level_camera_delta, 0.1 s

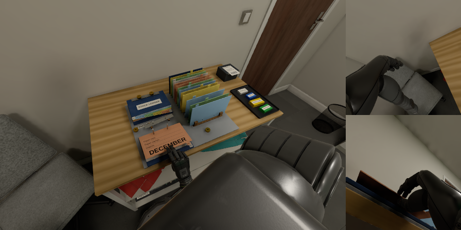R -14 615 297, -41 8 91, -4 -100 7, 4, tips 14 38 124, 24 57 125, 6 57 125, -11 43 56, -22 42 51. L -465 221 235, 0 100 0, 62 0 -79, 96, tips 15 12 123, 21 -106 124, 4 -106 125, -13 -107 122, -28 -104 102. Base. Head -38 50. Camera 662, 0 77 64, 100 0 0

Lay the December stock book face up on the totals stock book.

R505500490500500500501t500499499i500501500m500500500r500500500l500500500 L500500500500500500500 B500500500
